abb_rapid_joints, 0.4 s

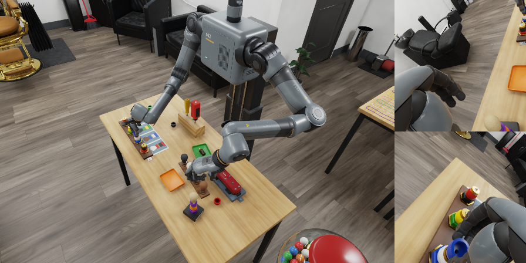R joints 16 10 -32 75 -9 -101 125, 514 -208 87, 2 9 -100, -5 -99 -9, 23, tips 15 26 123, 25 65 125, 6 66 124, -14 43 56. L joints -13 60 8 119 77 -64 -24, 469 371 288, 0 0 -100, -76 65 0, 58, tips 17 -10 124, 27 -84 125, 6 -85 125, -13 -40 66. Torso joints 837. Base. Camera 813 811 1064, -42 -59 -69, -82 57 1
T_ROB_R: MoveAbsJ [16.4,9.9,-32.5,75.0,-8.9,-101.4,125.0], vmax, fine, tool0;
T_ROB_R: g_MoveTo 23.1;
T_ROB_R: Set_thumb [15.5,25.9,123.2];
T_ROB_R: Set_index [25.2,65.0,124.6];
T_ROB_R: Set_middle [5.6,66.1,124.4];
T_ROB_R: Set_ring [-13.6,43.0,56.5];
T_ROB_L: MoveAbsJ [-12.6,60.4,7.5,119.4,76.5,-64.4,-24.0], vmax, fine, tool0;
T_ROB_L: g_MoveTo 58.1;
T_ROB_L: Set_thumb [16.6,-9.5,124.0];
T_ROB_L: Set_index [26.9,-83.7,124.8];
T_ROB_L: Set_middle [5.6,-84.6,124.8];
T_ROB_L: Set_ring [-13.1,-39.9,66.2];
Set_torso [836.5];
Set_base [0.0,0.0,0.0];

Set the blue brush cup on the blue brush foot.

T_ROB_R: MoveAbsJ [26.6,-1.0,-15.9,57.1,-5.8,-110.8,154.4], vmax, fine, tool0;
T_ROB_R: g_MoveTo 8.2;
T_ROB_R: Set_thumb [24.0,74.3,97.2];
T_ROB_R: Set_index [23.2,37.4,112.6];
T_ROB_R: Set_middle [5.6,41.2,111.5];
T_ROB_R: Set_ring [-13.5,43.1,56.4];
T_ROB_L: MoveAbsJ [-12.6,60.4,7.5,119.5,76.5,-64.4,-23.9], vmax, fine, tool0;
T_ROB_L: g_MoveTo 58.2;
T_ROB_L: Set_thumb [16.6,-9.6,124.0];
T_ROB_L: Set_index [26.9,-83.9,124.8];
T_ROB_L: Set_middle [5.6,-85.1,124.9];
T_ROB_L: Set_ring [-13.3,-40.2,65.7];
